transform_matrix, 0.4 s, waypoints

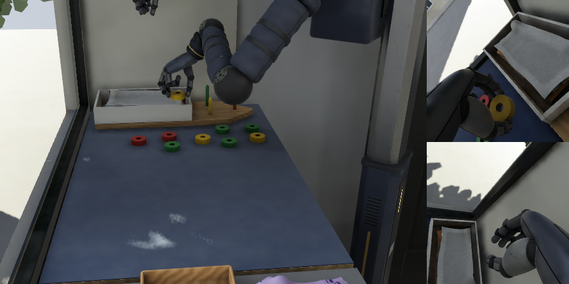R 623 195 1293, 0 0 -100, 99 13 0, 20, tips 15 29 124, 21 64 125, 4 65 125, -13 65 121, -28 66 109. L 484 231 1063, 0 0 -100, -88 -48 0, 41, tips 16 -17 125, 24 -73 126, 6 -73 126, -10 -41 65, -21 -39 59. Base. Camera -416 1414 1544, 50 -77 -40, -84 -55 1
right matrix: -0.126 0.992 0.004 0.623 0.992 0.126 -0.001 0.195 -0.001 0.004 -1.000 1.293; gripper: 0.020; thumb: 0.015 0.029 0.124; index: 0.021 0.064 0.125; middle: 0.004 0.065 0.125; ring: -0.013 0.065 0.121; little: -0.028 0.066 0.109
left matrix: 0.479 -0.878 0.004 0.484 -0.878 -0.479 0.001 0.231 0.001 -0.004 -1.000 1.063; gripper: 0.041; thumb: 0.016 -0.017 0.125; index: 0.024 -0.073 0.126; middle: 0.006 -0.073 0.126; ring: -0.010 -0.041 0.065; little: -0.021 -0.039 0.059
base: 0.000 0.000 0.000

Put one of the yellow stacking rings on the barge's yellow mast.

right matrix: -0.126 0.992 0.005 0.623 0.992 0.126 -0.001 0.195 -0.001 0.005 -1.000 1.293; little: -0.027 0.066 0.109
left matrix: 0.535 -0.845 -0.001 0.454 -0.845 -0.535 -0.003 0.090 0.002 0.003 -1.000 1.071; gripper: 0.038; thumb: 0.015 -0.018 0.125; index: 0.024 -0.072 0.125; middle: 0.006 -0.072 0.126
